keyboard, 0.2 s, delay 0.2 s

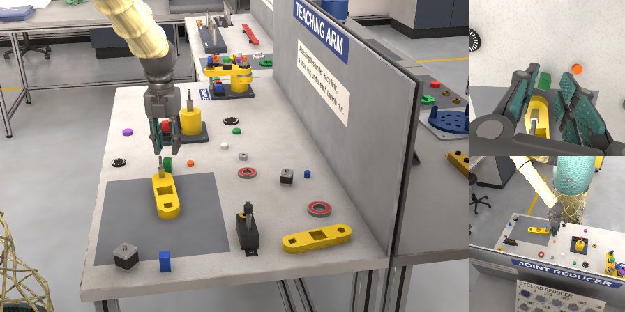R -184 580 1172, 1 100 1, 99 -1 -11, 32. Base. Camera 652, -1 47 88, 100 2 0

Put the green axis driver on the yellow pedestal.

> f3
